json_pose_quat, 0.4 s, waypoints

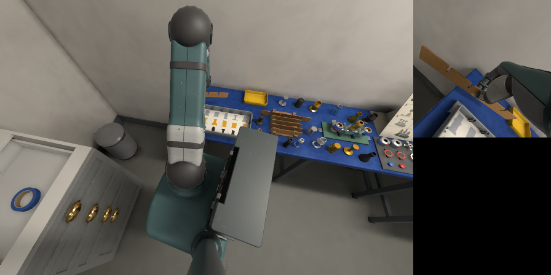R 207 -529 130, -1 -1 -100, 25 -97 1, 0, tips 14 40 124, 21 54 125, 5 56 125. Base. Head -71 62. Camera -38 112 856, 15 -44 -88, -95 -33 0
{"arm": {"position": [0.207, -0.529, 0.130], "rotation": [0.003, 0.992, 0.125, -0.003], "gripper": 0.000, "thumb": [0.014, 0.040, 0.124], "index": [0.021, 0.054, 0.125], "middle": [0.005, 0.056, 0.125]}, "base": [0.000, 0.000, 0.000], "head": [-1.239, 1.083]}

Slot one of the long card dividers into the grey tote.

{"arm": {"position": [0.206, -0.530, 0.130], "rotation": [0.003, 0.992, 0.126, -0.002], "thumb": [0.015, 0.045, 0.122], "index": [0.021, 0.051, 0.124], "middle": [0.005, 0.055, 0.124]}, "base": [-0.013, 0.000, -0.023], "head": [-1.237, 1.083]}
